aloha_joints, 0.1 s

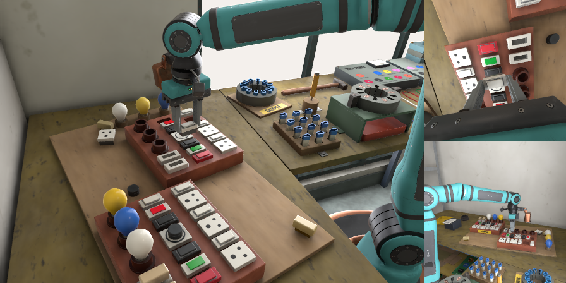R joints 25 1 103 0 76 45, 608 -251 121, 0 0 -100, 94 35 0, 47. Base. Camera 747 477 568, -23 -80 -56, -97 26 3
[0.431, 0.020, 1.792, 0.002, 1.332, 0.786, 0.42, 0.000, 0.000, 0.000]

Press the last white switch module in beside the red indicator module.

[0.508, 0.093, 1.694, -0.003, 1.351, 0.727, 0.32, 0.000, 0.000, 0.000]
